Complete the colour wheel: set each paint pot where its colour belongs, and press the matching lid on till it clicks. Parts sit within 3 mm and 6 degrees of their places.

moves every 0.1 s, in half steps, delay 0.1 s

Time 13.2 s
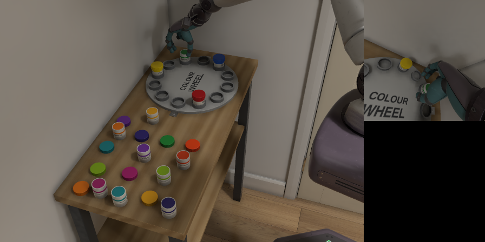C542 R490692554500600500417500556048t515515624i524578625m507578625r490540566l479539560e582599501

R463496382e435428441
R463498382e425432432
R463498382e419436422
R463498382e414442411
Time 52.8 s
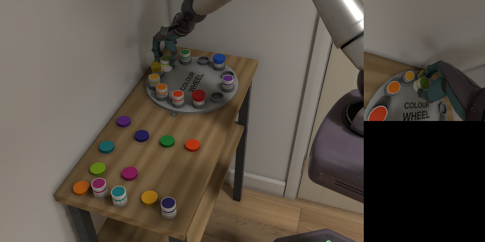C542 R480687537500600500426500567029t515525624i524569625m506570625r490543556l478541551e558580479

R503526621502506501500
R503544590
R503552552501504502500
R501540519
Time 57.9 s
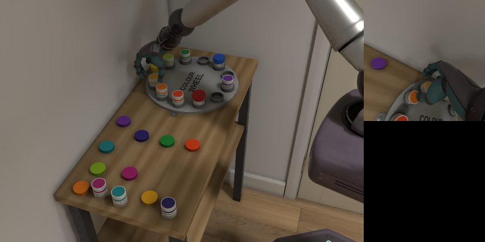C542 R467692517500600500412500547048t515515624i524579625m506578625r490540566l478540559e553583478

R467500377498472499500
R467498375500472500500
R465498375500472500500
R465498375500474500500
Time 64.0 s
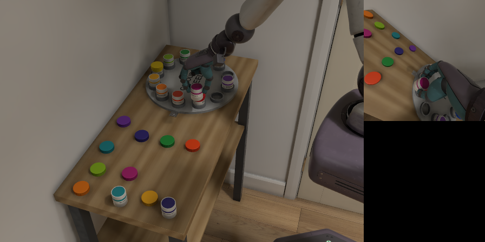C542 R505687496500600500406500534029t515525624i523569625m507569625r490543556l478541551e579562473

R575528582500520500500
R553546558500516500500
R529552531500512500500
R510542509
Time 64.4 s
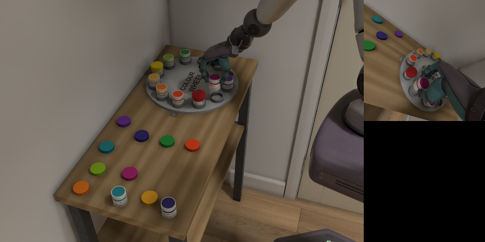C542 R519691511500600500411500546029t515525624i523569625m507569625r490543556l478541551e588566480

R504524501501504498500
hold
Rt502513497m499493498
hold
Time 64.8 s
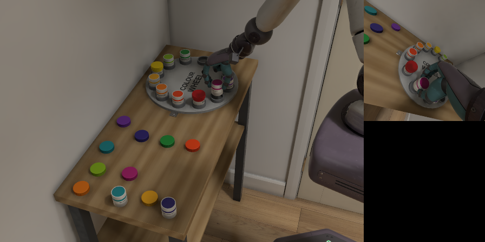C542 R520697513500600500412501548029t515525624i523569625m507569625r490543556l478541551e583569481

hold
hold
hold
R501500498
hold
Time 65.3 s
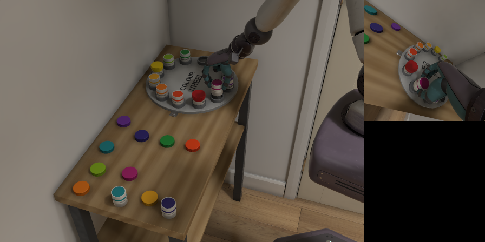C542 R520697513501600500413501548029t515525624i523569625m506569625r490543556l478541551e583569481

hold
hold
R503506497
R503516497
R501522496
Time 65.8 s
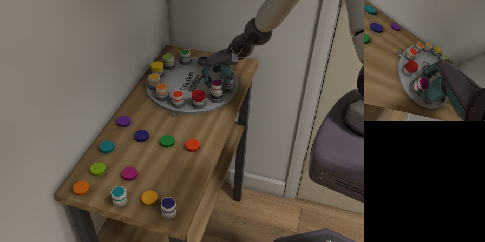C542 R520698513501600500413501548029t515525624i523569625m506569625r490543556l478541551e582569481

R501522498
R501518498e479512503
R502514499
R501508498
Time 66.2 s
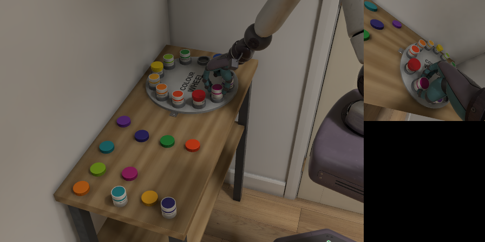C542 R520702512501600500413501548029t515525624i523569625m506569625r490543556l478541551e579571482

hold
hold
Rt500510498i500495499m500495499
Rt500503500i500498500m500498500
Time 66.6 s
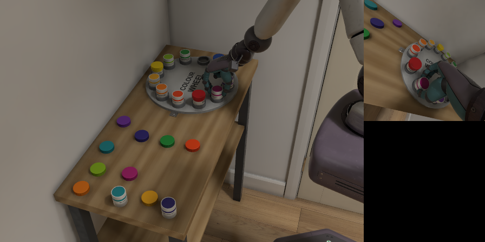C542 R520703512501600500413501548029t515525624i523569625m506569625r490543556l478541551e578572482

Rt500499500i500501500m500501500
Rt500497500i500503500m500503500
Rt500496500i500505500m500505500
Rt500492500i500508500m500509500r500498504l500499501
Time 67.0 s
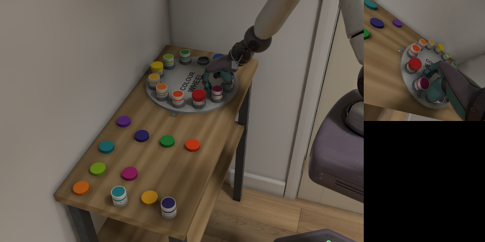C542 R520703512501600500413501548034t515522624i524571625m506571625r490543556l478541551e578572482

Ri500506500m500507500r500499504l501498505
Rt500496500r500498507l500499504
Rl500499503
Rr500500503l500500502
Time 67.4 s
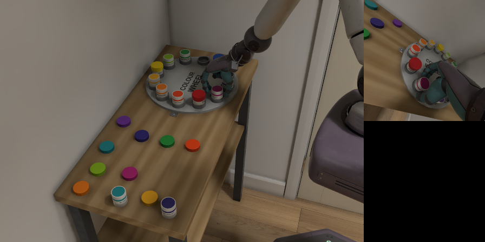C542 R520703512501600500413501548048t515515624i524578625m506579625r490541560l479540555e578572482

Rr500500502
Rr500500502l501500502
R501496498
R501484498r500500502l500500502
R501470496
R498456485
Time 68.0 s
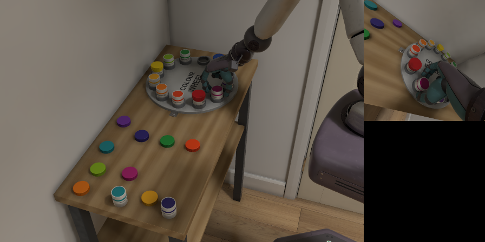C542 R520703512501600500413501548048t515515624i524578625m506579625r490541565l479539558e578571482

R492448467
R477456432499498502500
R467468400500496500500
R462484380500492500500
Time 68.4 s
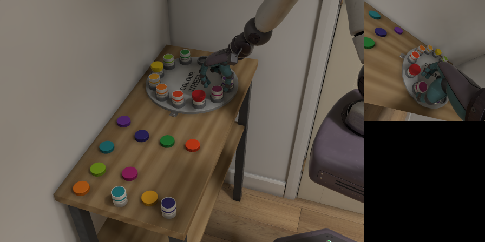C542 R519695509500600500413500548048t515515624i524578625m506579625r490541566l478540559e579565475

R459492375500490500500
R461498376500490500500
R461498376500490500500
R459498373500490500500
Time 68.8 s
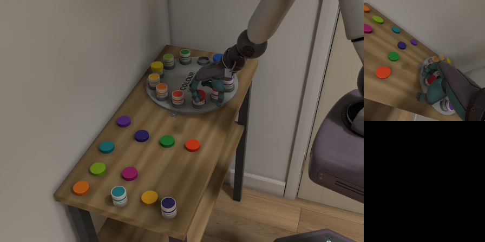C542 R511692488500600500410500544048t515515624i524578625m506579625r490541566l478540559e566559460

R459498373500490500500
R459500373500490500500
R461500376500490500500
R461500376500490500500
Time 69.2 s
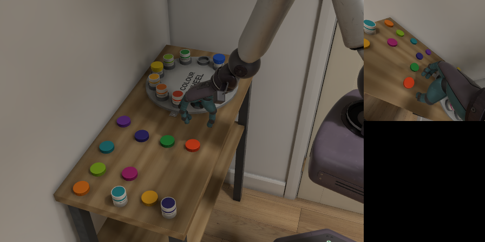C542 R504692465500600500408500539048t515515624i524578625m506579625r490541566l478540559e556557443

R461498376500490500500
R461498374500488500500
R459498373500488500500
R459500373500490500500
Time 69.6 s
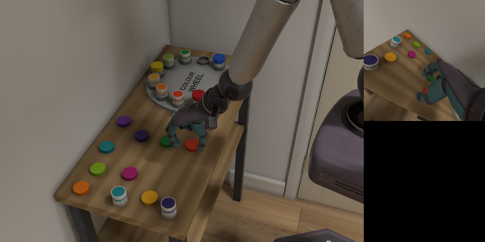C542 R496692442500600500406500533048t515515624i524578625m506579625r490541566l478540559e551557425

R459500375499490502500
R463506376499492502500
R465514385499492502500
R474524412
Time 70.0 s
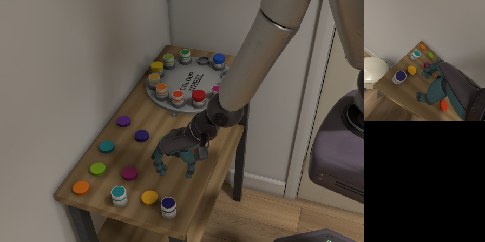C542 R489692419500600500404500527048t515515624i524578625m506579625r490541566l478540559e549560406

R483530446500498500500
R494522476
hold
hold
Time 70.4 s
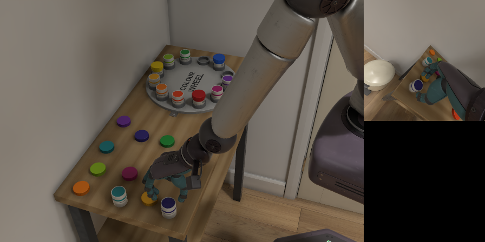C542 R484697404500600500403500524048t515515624i524578625m506579625r490541566l478540559e547565394

hold
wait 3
R503498503
hold
hold
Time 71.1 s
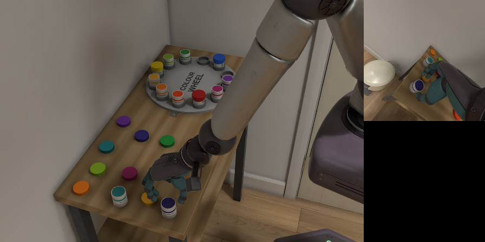C542 R484698404500600500403500524048t515515624i524578625m506579625r490541566l478540559e547565394

hold
R502518501
R502536501t500506500i500494500m500494500
R504544501t500502500i500499500m500499500
R504536501t501507499i500497500m500497499r500500499l501500500
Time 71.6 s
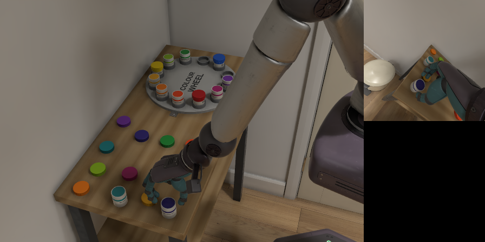C542 R484701404500600500403500524046t515516624i524577625m506578625r490541566l478540559e544567395

Rt500504500i500495500m501495500r500499500l501499501
R502506501t500504500i500495500m500495500
Rt500503500i500495500m500496500
Rt500504500i500496500m500495500
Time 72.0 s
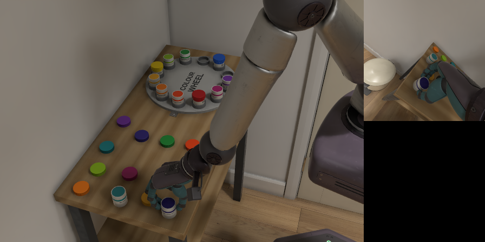C542 R484705404500600500403500524034t515522624i524571625m506572625r490540566l479539560e540571396

Rt500501500i500499500m500499500
R502494501t500506499i499497499m500498499r500501498l500501498
R503470503t501510498i499496499m500498499r500500497l501500497
R505440512m500497499r500500497l501500497
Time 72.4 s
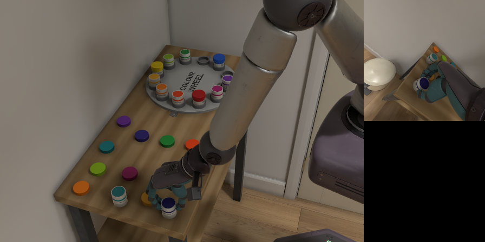C542 R484705404500600500403500524032t515523625i524570626m506570625r490540566l479539560e540570396

R515414535t501510498i500494499m500495499r500500497l501500497
R526410565t501510498r500500497
R535428594500502500500t501512498i499493499m500494499r500500497l500500498
R540454614t501513497i499493498m500494498r500500497l500500498
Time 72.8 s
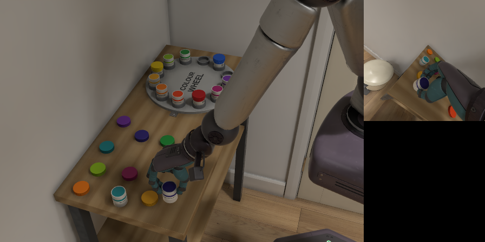C542 R486693410500600500403500524030t515524624i524570625m506569625r490540562l480539556e550561400

R544478623500502500500t501514497i499492498r500500497l500500498
R544490628500502500500l500501498
R546496628r500501498l500501498
R546498628500502500500
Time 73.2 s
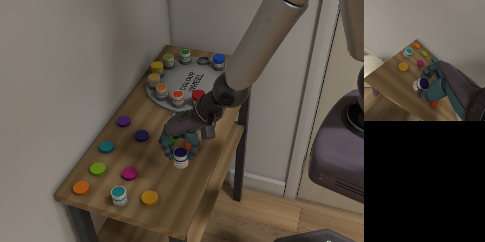C542 R493687431500600500403500525029t515524624i524569625m506569625r491540559l479539553e555554421

R546498628500504500500
R546500628r499501499l500501499
R548500629
R548498629500502500500
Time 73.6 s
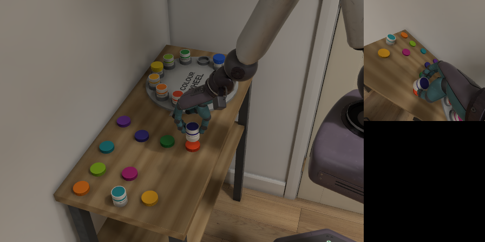C542 R501687454500600500404500527029t515524624i524569625m506569625r490541557l479540552e562554441

R548498629500504500500r500501499l500501500
R548498631
R548500629
R546498630499502502500
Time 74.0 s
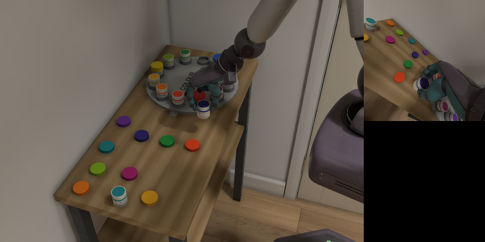C542 R509687477500600500404500528029t515524624i524569625m506569625r490542556l478542551e574557461

R546498630499504502500
R548498631
R548498629500504500500
R548496629
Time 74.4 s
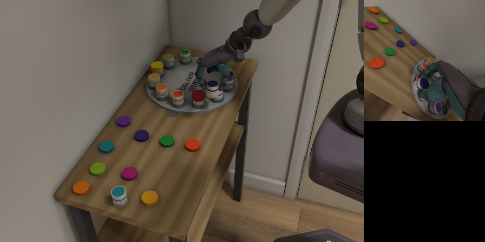C542 R516687501500600500404500529029t515524624i524569625m506569625r490542556l478542551e596566480

R548498629502504501500
R546502628
R545514624
R542526615500502500500
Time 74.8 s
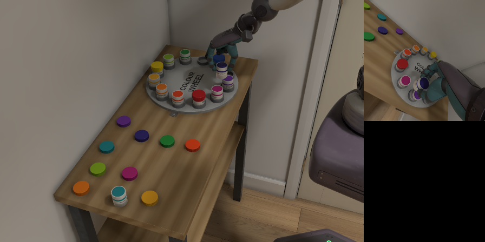C542 R525687524500600500405500531029t515524624i524569625m506569625r490542556l478542551e617582492

R531544585t502514496r500501499
R518552548
R509544519502502501500
R503524505
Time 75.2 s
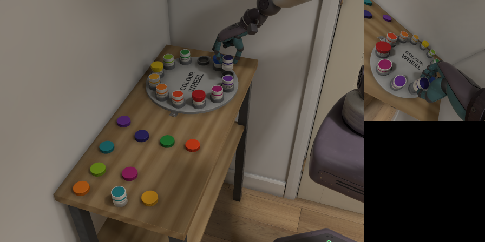C542 R531694541500600499405500532029t515525624i524569625m506569625r490543556l478542551e624597498

hold
R501500496500500500500
hold
R501498498
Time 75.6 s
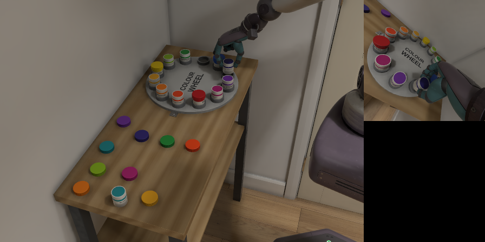C542 R531697542500600500405500533029t515525624i524569625m506569625r490543556l478542551e623599499

hold
R499500498
R499506496
R499514496
R501520496
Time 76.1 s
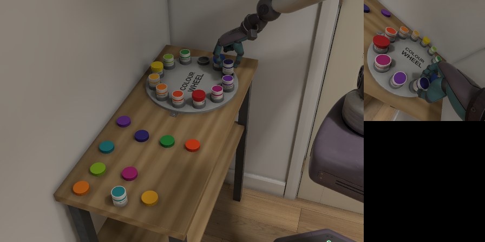C542 R531698542500600500405500533029t515525624i524569625m506569625r490543556l478542551e623599499

R501520496
R501518498
R501516498
hold
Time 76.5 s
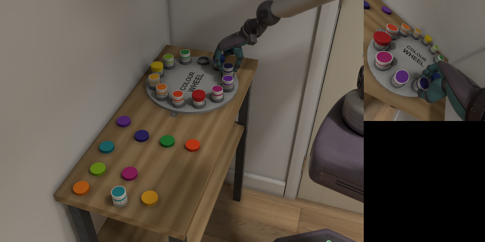C542 R531702542500600500405500533029t515525624i524569625m506569625r490543556l478542551e622601500

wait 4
Rt501507499i499496499m500497499
Rt500501500i500500501m500499500
Rt500498500i500502500m500502500
Rt500496500i500504500m500504500
Rt500492500i500508499m500509500r500499502l500499501
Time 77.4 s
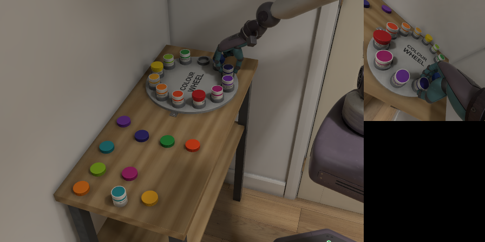C542 R531703542500600500405500533033t515523624i524571626m506570625r490543556l478542551e622602500

Rr500497503l500500503
Rr500498506l500499504
Rr500499504l500499503
Rl501498505
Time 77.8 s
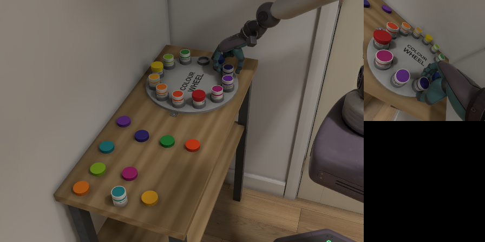C542 R531703542500600500405500533048t515515624i524578625m506578625r490540560l478541554e622602500

R501496498r500500502l501498503
R501490498r500500502l501499503
R501476498r500500502
R496462491r500500502l500500501e506480491
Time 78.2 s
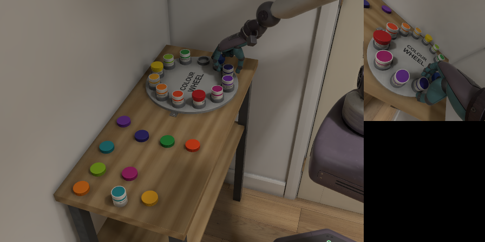C542 R531703542500600500405500533048t515515624i524578625m506578625r490540563l479539558e622602500

R487450478r500500502l500500501
R472450451r500500502
R453462421
R438476399
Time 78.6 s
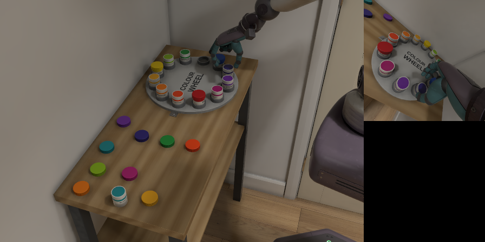C542 R529695539500600500405500533048t515515624i524578625m506578625r490540565l479539559e622595498

R433488389500502500500
R432494384
R432498384500504500500
R434498385
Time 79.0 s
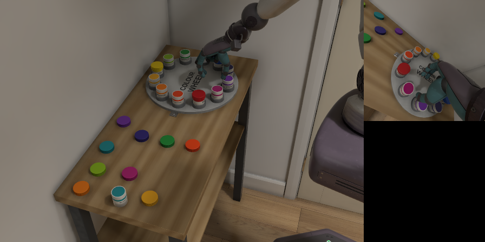C542 R515692517500600500406500533048t515515624i524578625m506579625r490540566l479539560e603579492

R433496387
R433496387500502500500
R433496387500502500500
R431498386500502500500
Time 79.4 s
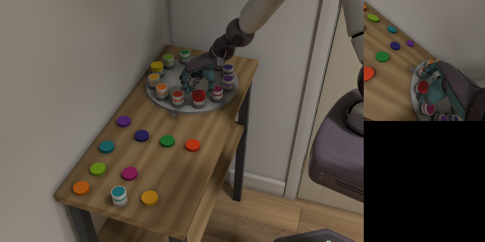C542 R505692499500600500406500535048t515515624i524578625m506579625r490540566l479539560e576566476

R431498386500502500500
R431498386
R432498384500502500500
R432498384502502501500
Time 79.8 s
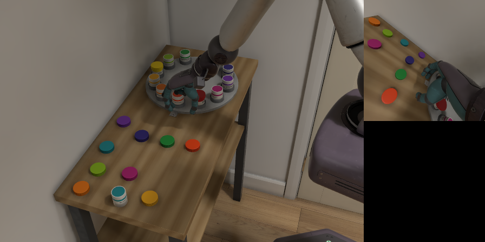C542 R492692479500600500407500536048t515515624i524578625m506579625r490540566l479539560e556562456

R432498384502502501500
R432500384500502500500
R432498384500502500500
R433498387500502500500
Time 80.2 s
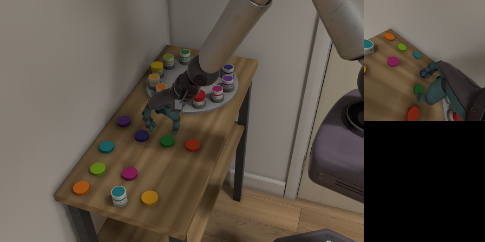C542 R479692458500600500408500538048t515515624i524578625m506579625r490540566l479539560e544563433

R433498387
R433500387500502500500
R434500385
R435504387500502500500
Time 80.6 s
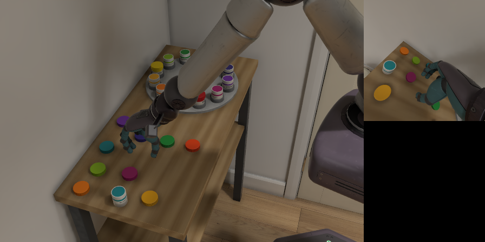C542 R467692438500600500408500539048t515515624i524578625m506579625r490540566l479539560e539567410

R436510390
R446518407
R464528434
R482526466
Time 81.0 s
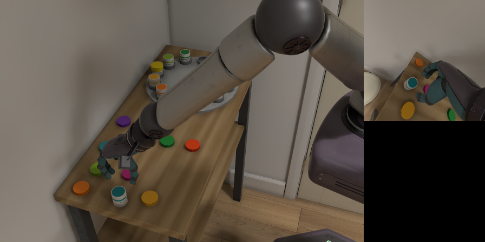C542 R454695416501600500408501540048t515515624i524578625m506579625r490540566l479539560e537577390

R493516488
R499504498
hold
hold
R504518501
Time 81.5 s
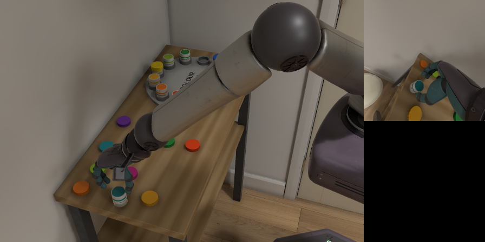C542 R452698413500600500408500540048t515515624i524578625m506579625r490540566l479539560e536581386

R504536501t500506500i499494500m500494500
R504542501t500502500i499500500m500499500
R502534501t500507499i499498500m500498499r500500499l500500499
R504520501t500504500i500496500m500495500r500500501l501500500
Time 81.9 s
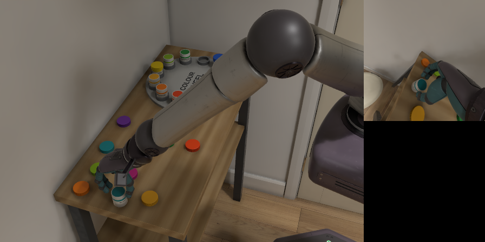C542 R452703413501600500408501540042t515518624i523575625m506575625r490540566l479539560e534585385

Ri500491500m500496500l501500500
Rt500503501i501496501m500496501r500500501
Rt500503500i500496500m500496500
Rt500504500m500496500
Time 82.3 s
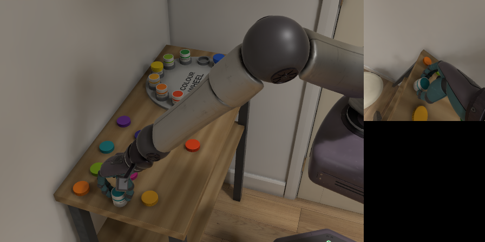C542 R452706413500600500408500540034t515522624i524570625m506572625r490540566l479539559e532586385

R502492501t500503499m500499499r500500499
R503468503t500509498i500496499m500498499r500500497l500500498
R506440510500502500500t501514497i499493499m500495498l500500497
R514418533499504502500r500500497
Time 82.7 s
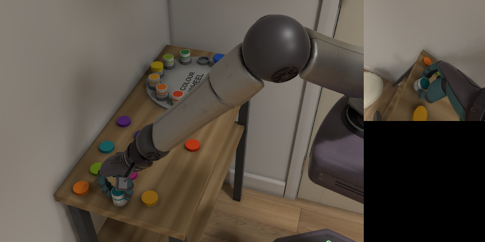C542 R452705413500600500408500540031t515523624i524569625m506570625r490540566l479539559e533585385

R526412559500508500500t501509498i499494499m500495499r500500497l500500497
R536428588500512500500r500500497
R542452606500514500500t501511497i499493498m500494498r500500497l501501498
R547476618500516500500t501513497r500500497l501501498
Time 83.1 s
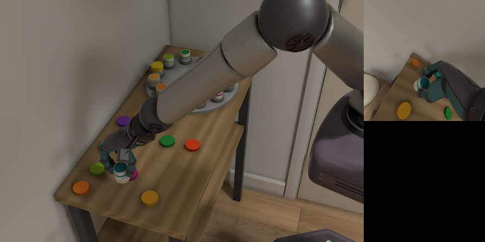C542 R456690423500600500410500544030t515524624i524569626m506570625r491540561l479539555e539574391

R548490621500518500500i499493498l500501498
R550496621500518500500r499501497l500500498
R550498621500518500500l500501498
R550498621500518500500
